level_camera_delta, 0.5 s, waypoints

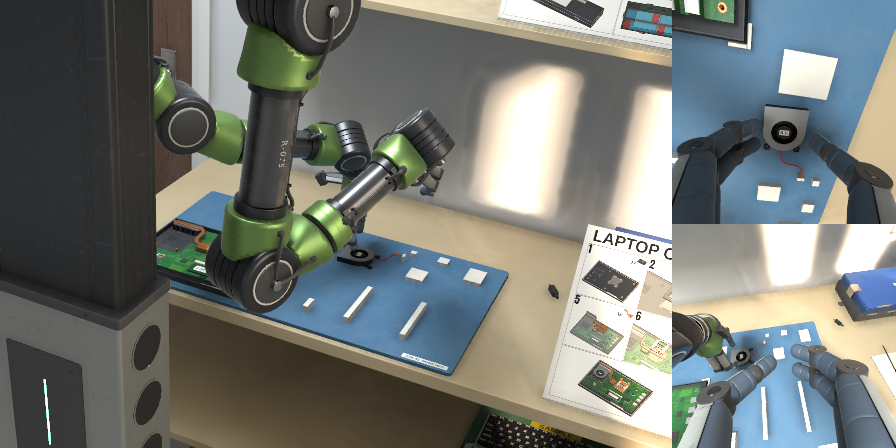R 197 734 1545, 37 68 63, 88 -3 -48, 15, tips 0 -17 146, 12 16 146, -12 15 147. L 103 940 1715, 2 100 2, 35 -2 94, 49, tips 0 34 145, 12 -32 146, -12 -32 147. Base. Camera 1854, 3 47 88, 100 -7 0

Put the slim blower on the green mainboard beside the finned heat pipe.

R498500501500500500501t500500500i500500501m500500500 L504530501498503502499t500500500i500500500m500501500 B500500500
